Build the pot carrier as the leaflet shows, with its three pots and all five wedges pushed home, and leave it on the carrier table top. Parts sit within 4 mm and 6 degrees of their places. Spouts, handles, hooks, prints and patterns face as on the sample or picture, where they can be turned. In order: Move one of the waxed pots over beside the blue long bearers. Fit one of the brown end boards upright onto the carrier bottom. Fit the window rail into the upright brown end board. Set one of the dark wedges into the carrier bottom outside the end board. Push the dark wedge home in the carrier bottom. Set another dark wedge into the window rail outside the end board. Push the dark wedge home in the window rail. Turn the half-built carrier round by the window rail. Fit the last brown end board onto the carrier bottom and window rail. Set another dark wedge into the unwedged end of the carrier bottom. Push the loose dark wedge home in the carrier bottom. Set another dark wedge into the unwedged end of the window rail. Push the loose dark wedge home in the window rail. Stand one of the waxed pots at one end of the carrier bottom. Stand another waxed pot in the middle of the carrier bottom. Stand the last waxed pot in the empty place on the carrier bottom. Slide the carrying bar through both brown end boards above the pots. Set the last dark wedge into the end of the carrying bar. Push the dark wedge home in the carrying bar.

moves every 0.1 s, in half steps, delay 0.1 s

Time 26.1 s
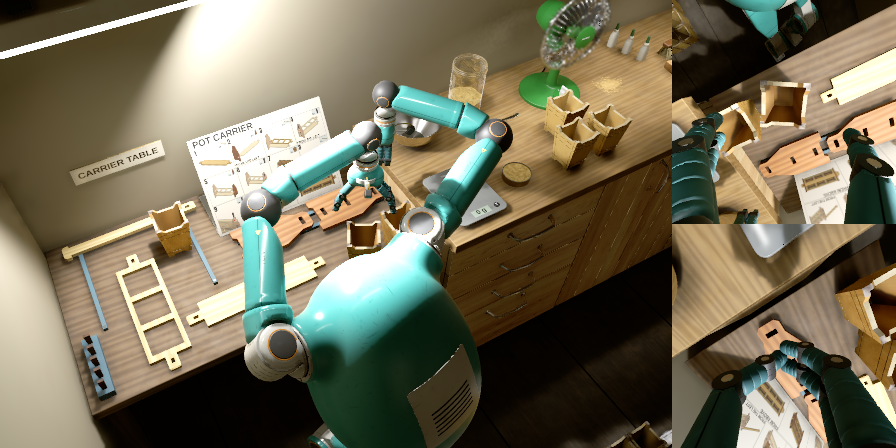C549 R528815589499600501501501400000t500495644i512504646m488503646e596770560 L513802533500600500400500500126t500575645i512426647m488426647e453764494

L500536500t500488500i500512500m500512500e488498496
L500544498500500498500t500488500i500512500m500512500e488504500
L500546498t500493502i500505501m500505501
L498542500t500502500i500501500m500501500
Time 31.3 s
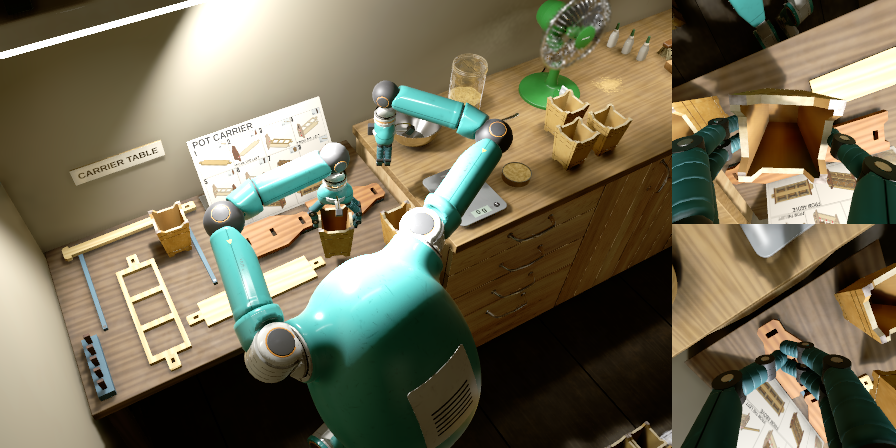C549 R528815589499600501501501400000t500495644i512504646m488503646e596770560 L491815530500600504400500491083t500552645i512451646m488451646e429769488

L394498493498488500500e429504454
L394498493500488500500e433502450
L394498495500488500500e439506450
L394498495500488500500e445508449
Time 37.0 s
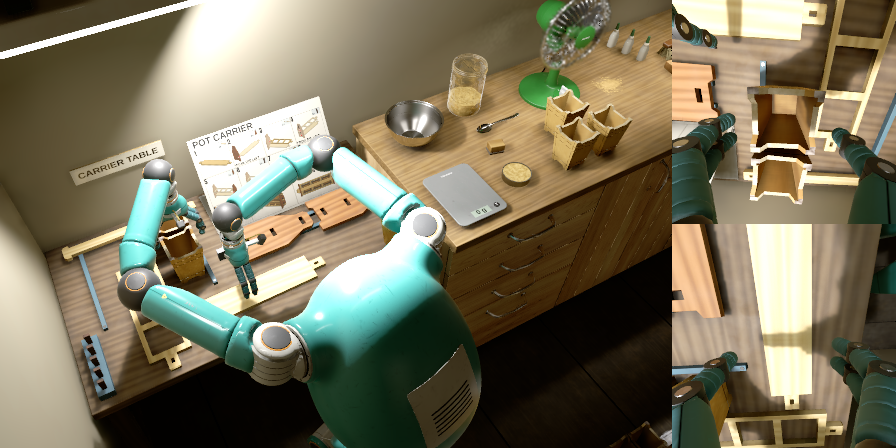C549 R431840503500600500548500412104t500439646i512560647m488560646e487774550 L388821524498600504413500451106t500562645i512439647m488439647e390779450

R500530500
R502516500
hold
hold
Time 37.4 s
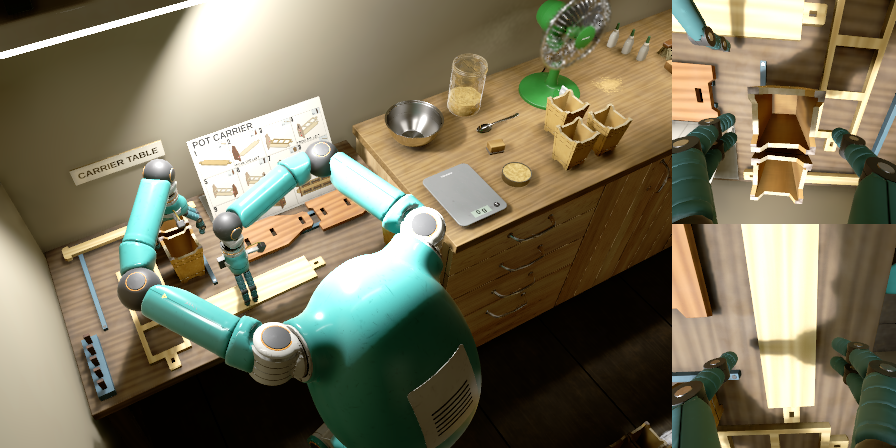C549 R430846503501600500548500412104t500439646i512560647m488560646e486778550 L388821524498600504413500451106t500562645i512439647m488439647e390779450

hold
hold
hold
R500498500
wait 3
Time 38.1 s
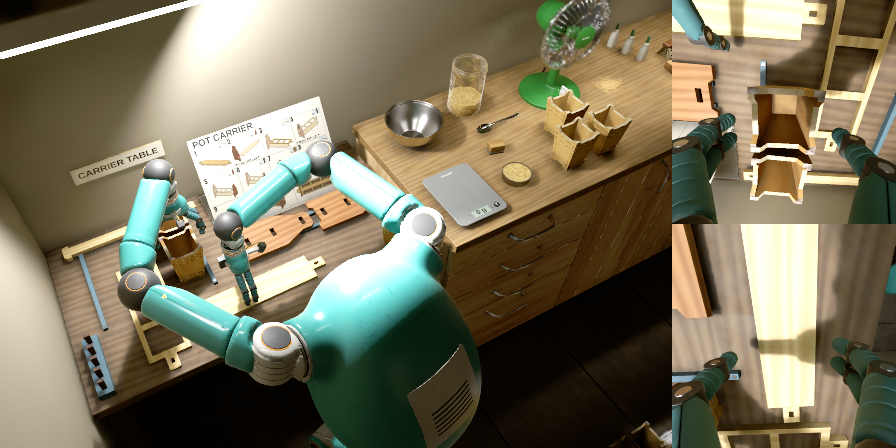C549 R430846503500600500548500412104t500439646i512560647m488560646e486778550 L388821524498600504413500450106t500562645i512439647m488439647e390779450

R500512496498498502500
R498524490498496502500
R500530492
R500532498
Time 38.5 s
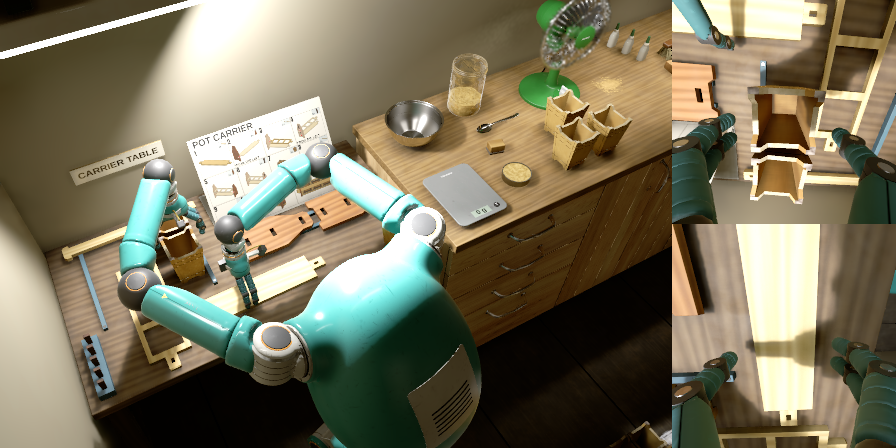C549 R430849502499600499550499413104t500439646i512560647m488560646e485780550 L388821524498600504413500450106t500562645i512439647m488439647e390779450

R500532500e496512498
R500528500
R500520500
R500516500
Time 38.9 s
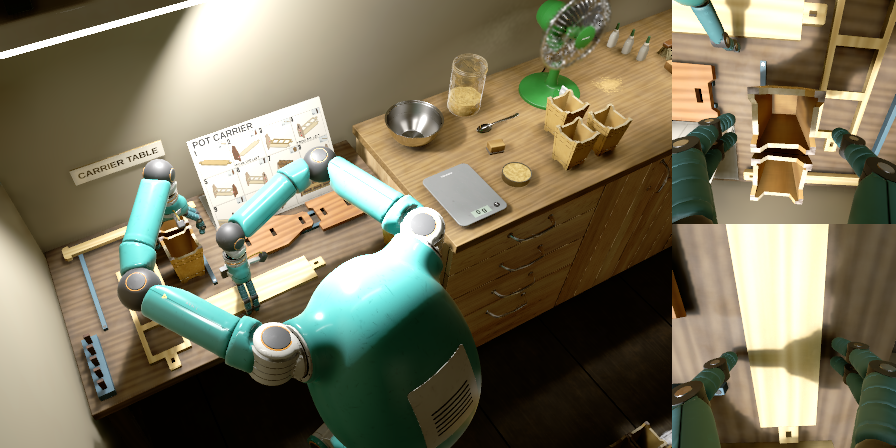C549 R430855502500600499550499413104t500439646i512560647m488560646e485783550 L388821524498600504413500451106t500562645i512439647m488439647e390779450

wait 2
R500500500
hold
Rt500505500i500496500m500495500
Rt500506500i500495500
Ri500495500m500494500
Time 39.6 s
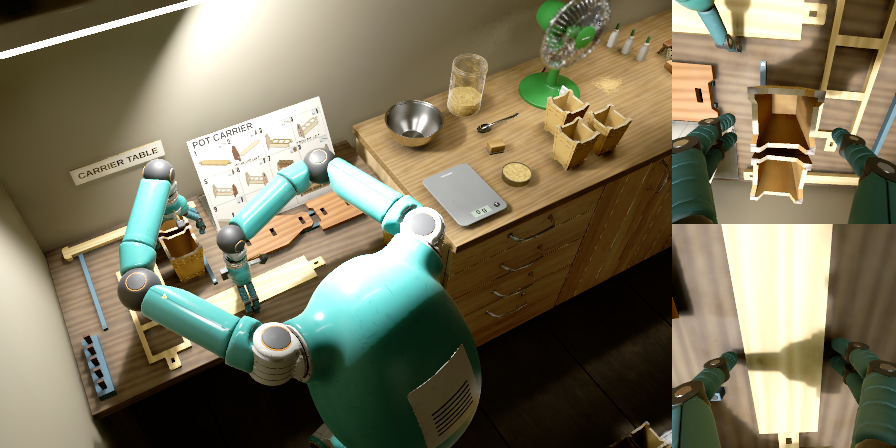C549 R430857502500600499550500413102t500440646i512559647m488559646e484784550 L388821524498600504413500451106t500562645i512439647m488439647e390779450

Ri500495500m500494500
Ri500495500m500494500
Rt500501500i500495500m500494500
Rt500503500i500495500m500494500
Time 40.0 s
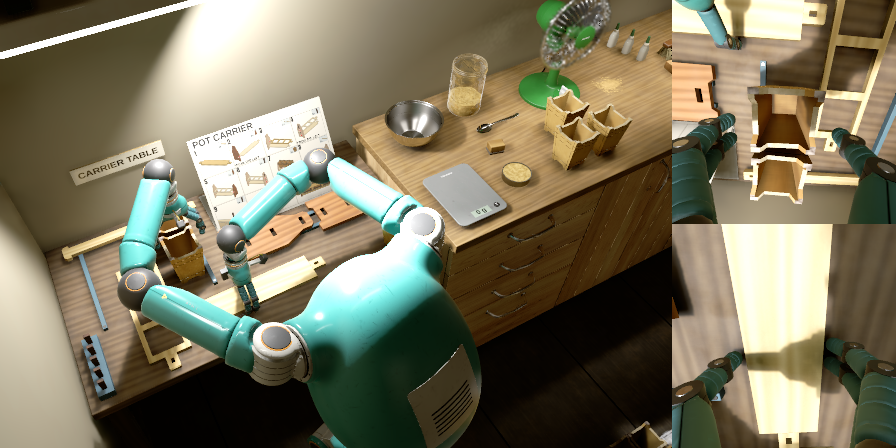C549 R430857502500600499550500413091t500445646i512553646m488552646e484784550 L388821524498600504413500450106t500562645i512439647m488439647e390779450

Rt500504500i500495500m500494500
Rt500504500i500495500m500499500
Rt500504500i500495500m500501500
Rt500499500i500499500
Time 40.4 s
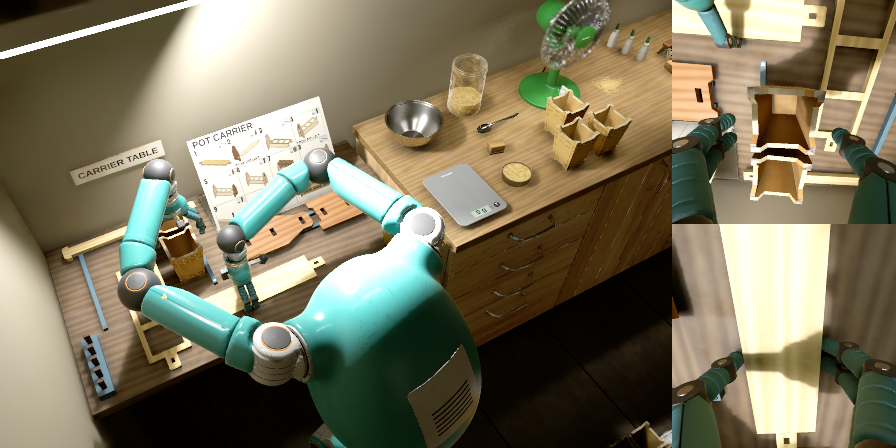C549 R430857502500600499550500413083t500448646i512547646m488547646e484784550 L388821524498600504413500451106t500562645i512439647m488439647e390779450

Rt500510500i500492500m500491500
Rt500521499i500484499m500482499
Rt500530496i500477497m500476497
hold
Rt500531495i500475497m500476497
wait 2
R500486500 L508492504500490500500t500507500i500493500m500493500
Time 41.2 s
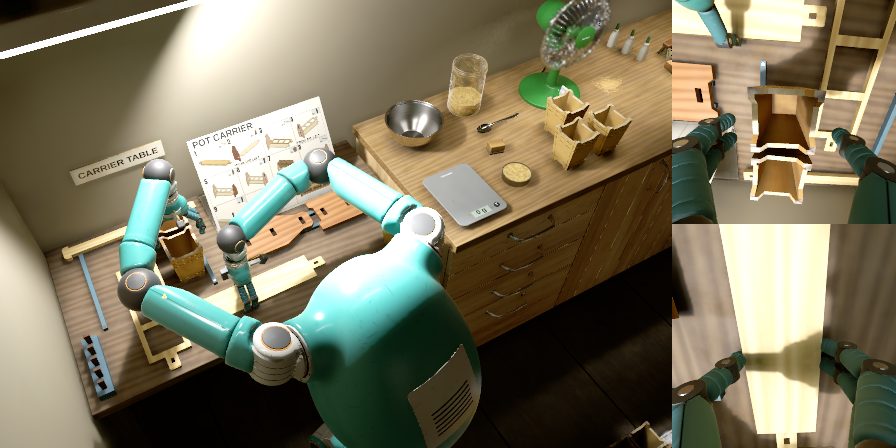C549 R430857502500600499550500413078t500450645i512545646m488545646e484784550 L388821524498600504413500451106t500562645i512439647m488439647e390779450

R500468500 L518486512500478500500t500511501i500488500m500489500
R502448500500498500500 L534486519500466500500t500509501i500488500m500488500
R506434502502496500500 L549492527498456500500t500506500m500493500
R524426511502488500500e524454515 L561498532498452500500i500498500
